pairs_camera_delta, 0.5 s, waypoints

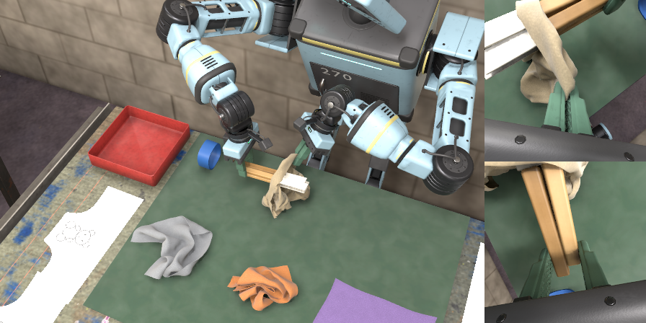R 10 14 1585, 13 67 73, -45 69 -56, 31. L 146 -5 1596, -44 70 57, -32 -71 63, 4. Base. Camera 2158, -3 -66 -75

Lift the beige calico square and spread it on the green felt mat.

R: position x=+0 y=+0 z=+0 rotation rx=+0.0 ry=+0.1 rz=+0.0 grip=-31 | L: position x=+18 y=-1 z=-8 rotation rx=+0.0 ry=+0.0 rz=+0.0 grip=+2 | base forward=+0 left=+1 turn_left=+0.0
